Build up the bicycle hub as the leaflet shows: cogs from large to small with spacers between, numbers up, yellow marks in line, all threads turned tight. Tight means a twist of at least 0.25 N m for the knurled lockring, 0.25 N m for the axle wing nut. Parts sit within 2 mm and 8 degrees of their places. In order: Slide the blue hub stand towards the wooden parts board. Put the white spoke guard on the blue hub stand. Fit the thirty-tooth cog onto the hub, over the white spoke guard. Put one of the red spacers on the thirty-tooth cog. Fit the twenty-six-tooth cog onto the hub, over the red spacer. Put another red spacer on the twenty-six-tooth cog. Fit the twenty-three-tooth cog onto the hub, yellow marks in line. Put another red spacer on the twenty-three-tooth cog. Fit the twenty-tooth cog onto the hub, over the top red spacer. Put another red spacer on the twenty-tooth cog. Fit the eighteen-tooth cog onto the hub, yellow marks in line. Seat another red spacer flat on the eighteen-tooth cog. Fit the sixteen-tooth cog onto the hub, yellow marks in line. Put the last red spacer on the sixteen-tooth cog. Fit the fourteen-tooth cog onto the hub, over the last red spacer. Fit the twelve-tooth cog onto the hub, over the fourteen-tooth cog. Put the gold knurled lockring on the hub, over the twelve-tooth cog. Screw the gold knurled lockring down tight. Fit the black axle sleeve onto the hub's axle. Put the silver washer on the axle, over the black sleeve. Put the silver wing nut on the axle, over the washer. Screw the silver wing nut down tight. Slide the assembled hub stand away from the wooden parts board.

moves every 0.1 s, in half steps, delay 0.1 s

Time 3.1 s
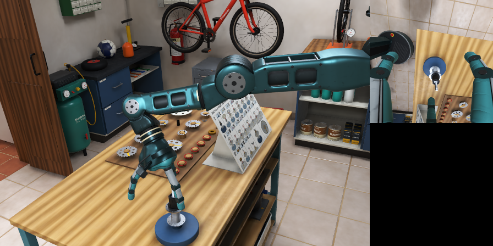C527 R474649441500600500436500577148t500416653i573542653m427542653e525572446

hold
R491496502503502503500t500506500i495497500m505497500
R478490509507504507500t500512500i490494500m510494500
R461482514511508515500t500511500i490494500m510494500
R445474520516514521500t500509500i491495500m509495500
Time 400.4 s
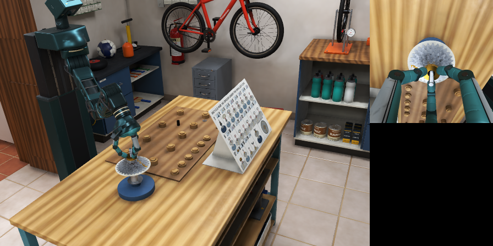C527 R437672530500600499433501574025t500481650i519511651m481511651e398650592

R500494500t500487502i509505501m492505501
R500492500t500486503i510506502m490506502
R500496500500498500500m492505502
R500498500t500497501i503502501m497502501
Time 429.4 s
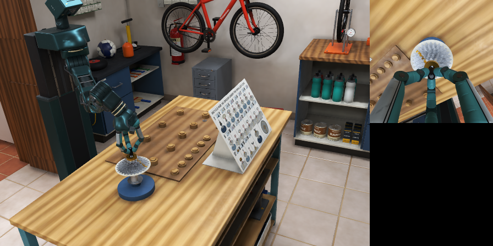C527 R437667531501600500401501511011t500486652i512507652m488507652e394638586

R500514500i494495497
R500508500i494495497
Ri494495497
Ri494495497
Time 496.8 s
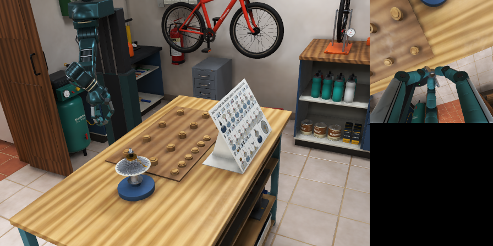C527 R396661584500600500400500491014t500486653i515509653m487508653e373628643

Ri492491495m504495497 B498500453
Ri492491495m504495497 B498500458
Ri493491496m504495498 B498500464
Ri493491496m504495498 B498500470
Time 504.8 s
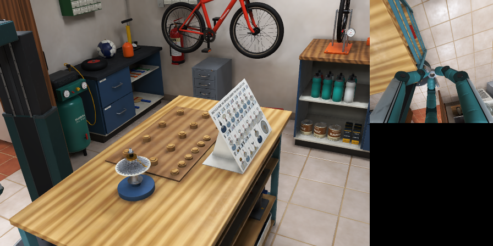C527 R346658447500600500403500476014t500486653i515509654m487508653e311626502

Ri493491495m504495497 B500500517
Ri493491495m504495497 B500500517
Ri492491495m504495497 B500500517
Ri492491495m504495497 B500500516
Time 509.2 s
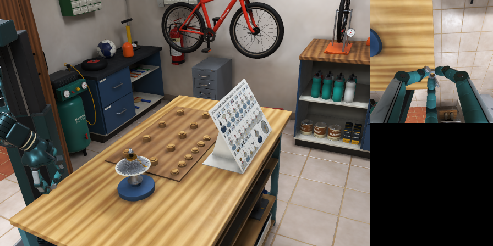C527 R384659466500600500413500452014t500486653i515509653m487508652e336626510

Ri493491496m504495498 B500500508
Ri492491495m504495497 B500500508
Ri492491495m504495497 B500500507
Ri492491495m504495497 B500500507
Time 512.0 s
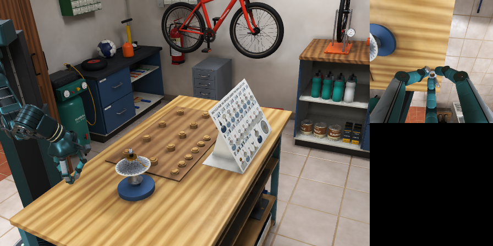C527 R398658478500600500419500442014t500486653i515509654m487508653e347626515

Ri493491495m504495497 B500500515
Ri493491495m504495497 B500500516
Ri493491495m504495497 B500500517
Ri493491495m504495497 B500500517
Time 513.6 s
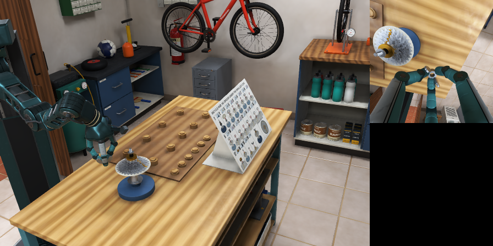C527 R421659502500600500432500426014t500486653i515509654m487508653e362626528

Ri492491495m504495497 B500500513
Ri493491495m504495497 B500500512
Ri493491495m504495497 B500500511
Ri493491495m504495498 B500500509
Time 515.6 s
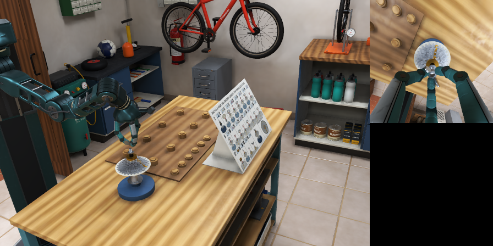C527 R439658531500600500450500414014t500487653i515509654m487508653e376626545

Ri493491495m505495497
Ri493491495m505495497
Ri493491495m504495497
Ri493491495m504495497
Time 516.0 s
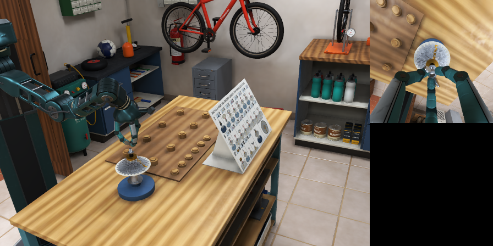C527 R439658531500600500450500414014t500486653i515509653m487508653e376626544

Ri493491495m504495497
Ri493491496m504495498
Ri493491496m504495498
Ri493491496m504495498
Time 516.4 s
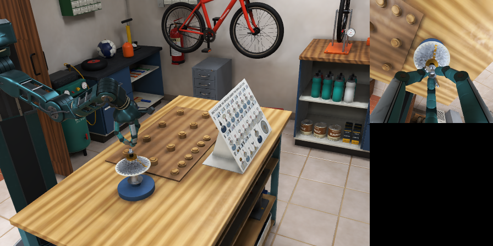C527 R439658531500600500450500414014t500487653i515509653m487508652e376626544

Ri492491495m504495497
Ri492491495m504495497
Ri492491495m504495497
Ri492491496m504495498
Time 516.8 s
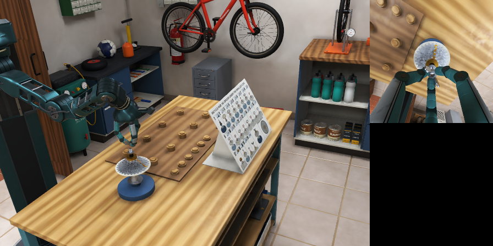C527 R439658531500600500450500414014t500487653i515509653m487508652e376626544

Ri493491496m504495498
Ri492491496m504495498
Ri492491495m504495497
Ri492491495m504495497
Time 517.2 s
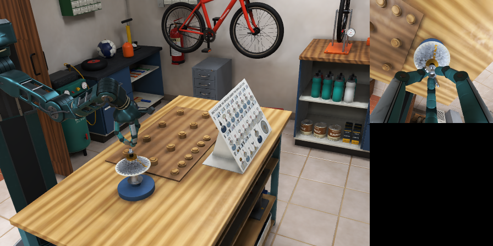C527 R439658531500600500450500414014t500487653i515509654m487508653e376626544

Ri492491495m504495497
Ri493491495m504495497
Ri493491495m504495497
Ri493491495m504495497
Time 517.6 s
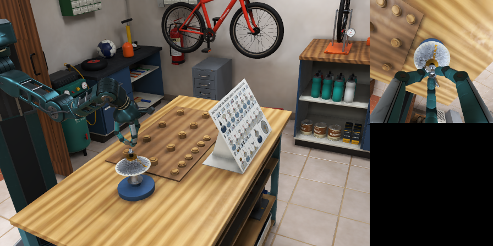C527 R439658531500600500450500414014t500486653i515509653m487508652e376626544

R494502500498500496500i493491496m504495498
R486504501494500492500i493491496m504495498
R486512501494500492500i493491496m504495498
R493518502i492491495m504495497
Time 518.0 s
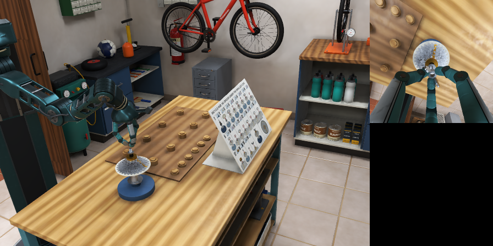C527 R437659531504600497450500414014t500487653i515509653m487508652e374630545

R500516500i492491495m504495497
R500510500i492491495m504495497
R500504500i492491496m504495498
R500504500i492491495m504495498
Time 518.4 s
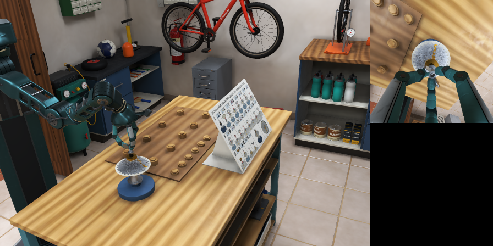C527 R437662531505600497450499414014t500487653i515509653m487508652e373634545

Ri492491495m504495498
R500504500i492491495m504495497
Ri493491495m504495497
Ri493491495m504495497
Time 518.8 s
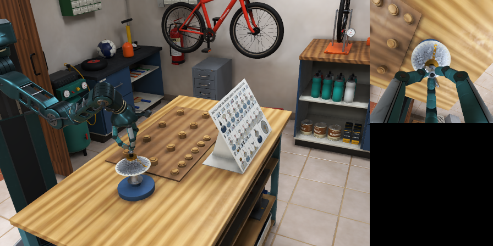C527 R437663531505600497450500414014t500487653i515509653m487508652e373634546

Ri493491496m504495498
Ri493491496m504495498
Ri493491496m504495498
Ri492491495m504495497
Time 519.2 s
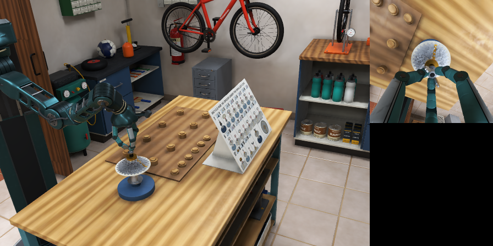C527 R437663531505600497450500414014t500487653i515509653m487508652e373634546

Ri492491495m504495497
Ri492491495m504495497
Ri492491495m504495498
Ri492491495m504495498
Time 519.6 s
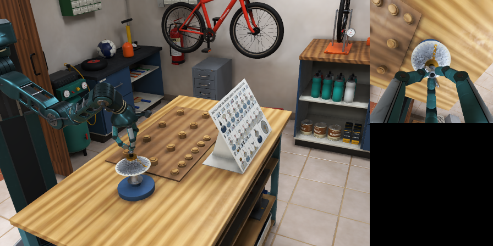C527 R437663531505600497450500414014t500487653i515509653m487508652e373634546

Ri492491495m504495498
Ri492491495m505495497
R500502500i492491495m505495497
R500504500i493491495m504495497
R497508500501500499500i492491496m504495498
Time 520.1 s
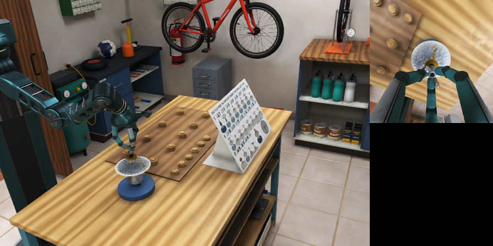C527 R437663531505600497450500414014t500487653i515509653m487508652e373634546

R497510500i493491496m504495498
R499508499503500500500i493491496m504495498
R500506500i492491495m504495497
R500502500500512500500i492491495m504495498
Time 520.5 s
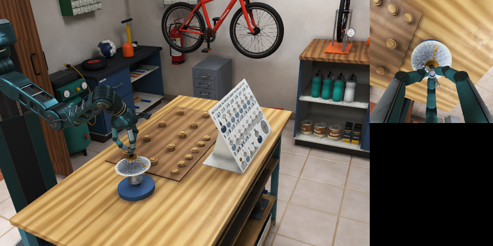C527 R437665531506600497450501414014t500487653i515509654m487508653e372636545

R500502500500526500500i492491495m504495498
R500502500500528500500i492491495m504495498
R500502500500522500500i492491495m504495498
R500502500500524500500i492491495m504496498
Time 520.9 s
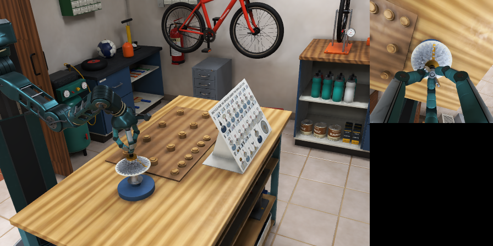C527 R437665531505600497438501421014t500486653i515509654m487507653e371638546

R500502500500530500500i492491495m504496498
R500502500500530500500i492491495m504496498
R500502500500522500500i492490495m504496498
R500502500500524500500i492490495m504496498
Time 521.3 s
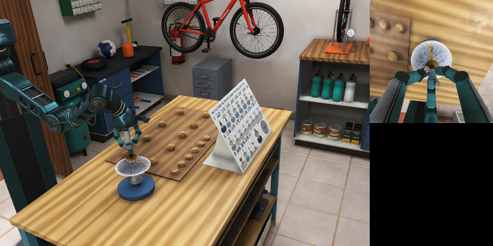C527 R437665531505600497424501435014t500487653i515509654m487507653e370641548

R501502499500530500500i492490495m504496498
R501502499500528500500i492490495m504496498
R500502500500522500500i492490495m504496498
R500502500500524500500i492490495m504496498
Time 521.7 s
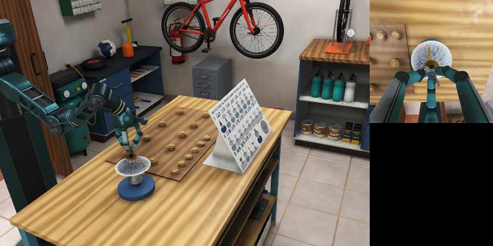C527 R437665531504600496414501449014t500487653i515509653m487507653e369643550

R501502499499530501500i492490495m504496498
R501502499499530501500i492490495m504496498
R500502500500522500500i492490495m504496497
R500502500499512499500i492490495m504496498
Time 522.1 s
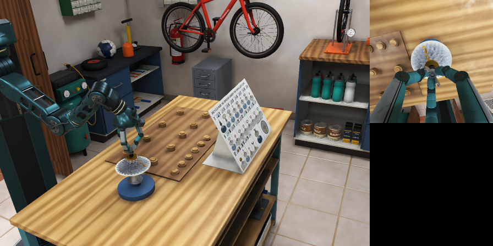C527 R437665531502600495405501469014t500487653i515509654m487507653e369644552

Ri492490495m504496498
Ri492490495m504496498
Ri492490495m504496498
Rt500508496i492492496m503496498
Rt500504498i497496498m502498499
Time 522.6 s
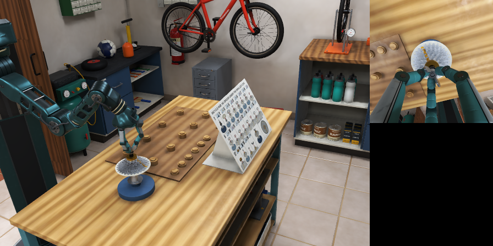C527 R437665531503600494403501475015t500486653i516509654m487508653e369645553

Rt500499500i501500500m499500500
hold
Rt500498500i501501500m498501500
Rt500498500i502501500m498501500
Rt500496500i503502500m496502500
Rt500489500i507504499m492505500
Rt500482499i510506499m488507500
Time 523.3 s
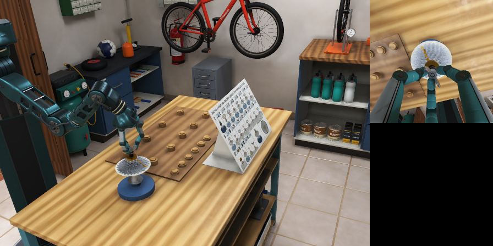C527 R437665531503600494403501474022t500482653i519511654m484509653e369645553

Rt500482500i513508499m485508500
Rt500486500i511507500m487508500
Rt500493500i507504500
hold
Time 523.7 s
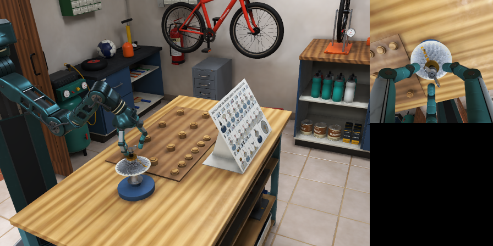C527 R437665531503600494403501474058t500462652i532518653m469518653e369645553

hold
hold
hold
R499494477507500504500
R498488458512500505500
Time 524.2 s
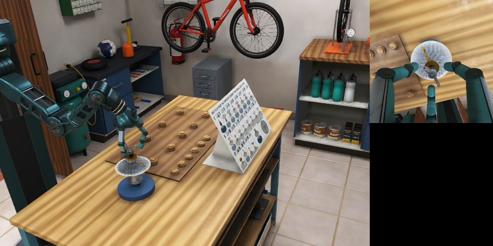C527 R437665531502600495403501474062t500461652i534519653m466520653e369645553

R492492452509500502500
R484498461
R477498477500500500500
R476498494
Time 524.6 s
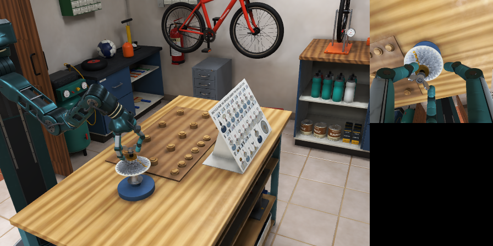C527 R435664522500600500403500474063t500461652i534519653m465520653e369641546

R473500503
R470502503
R467502500
R466500502
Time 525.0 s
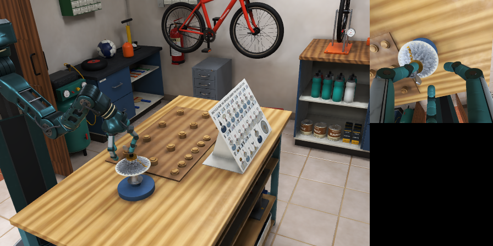C527 R429664522500600500403500474062t500461652i534519653m466520653e366644545

R468500509
R473500519
R480500528
R489500533
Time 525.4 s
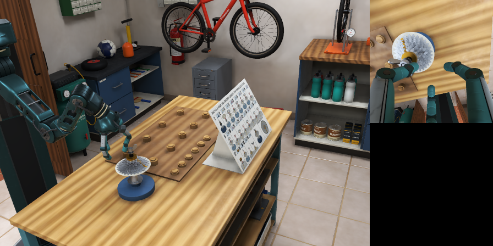C527 R422664525501600500403501475062t500461652i534519653m466520653e363649546

R501500535
R509500535
R517500532
R527502524t500499501
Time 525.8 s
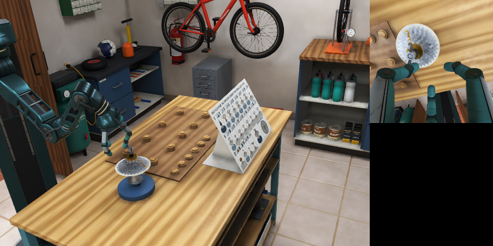C527 R422664531500600500403500475061t500462652i534519653m466520653e363651550

R535502515t500498501
R537502503
R533500490t500497501
R529500480t500496501
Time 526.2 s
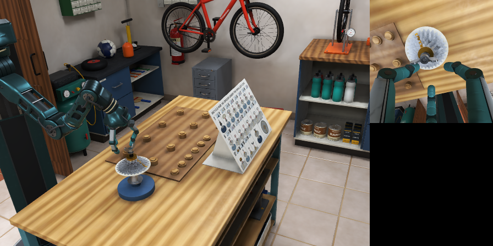C527 R428664534500600500403500475061t500463652i534519653m466520653e366649552

R522500472
R514500467t500497500
R502500464
R491500465
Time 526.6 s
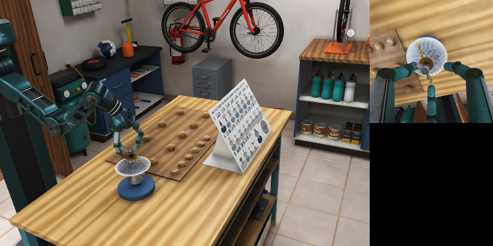C527 R433664529500600500403500474063t500460653i534519653m466520653e368644549

R481500470
R473500476t500502500
R467500486
R464500498t500504499
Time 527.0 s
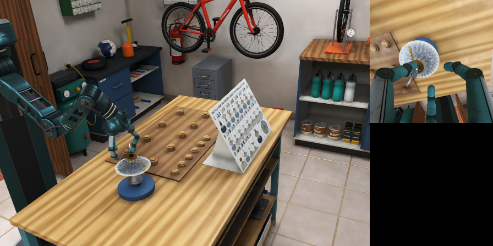C527 R429664522500600500403500474065t500457653i534519653m466520653e366644546

R466500508t500505499
R468500517t500506499
R476500527t500506499
R486500533
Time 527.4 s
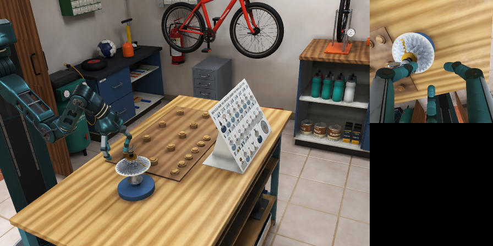C527 R422664524501600500403501475063t500460653i534519653m466520653e363649546

R498500536t500503499
R508500536
R519500533
R527500524t500498501
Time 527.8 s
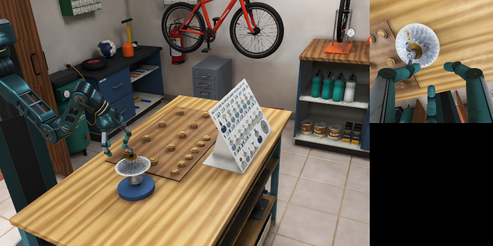C527 R422664530500600500403500475060t500464651i534519653m466520653e362651550

R533502514t500497501
R536502502t500495501
R535500491t500495501
R530500481t500494501
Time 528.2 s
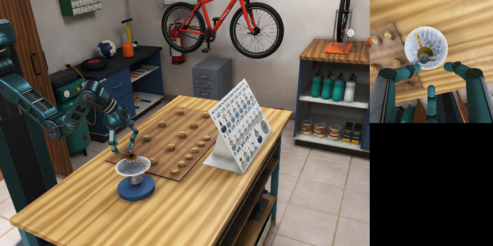C527 R429664534500600500403500474060t500464652i534519653m466520653e366649552

R524500473t500495501
R514500467
R502500464
R491500465
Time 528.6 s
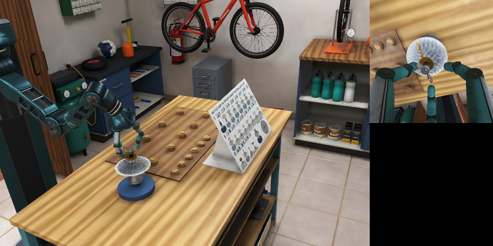C527 R433664529500600500403500474063t500459653i534519653m466520653e368644549

R481500470
R473500476t500501500
R468500485t500502500
R464502495t500504500
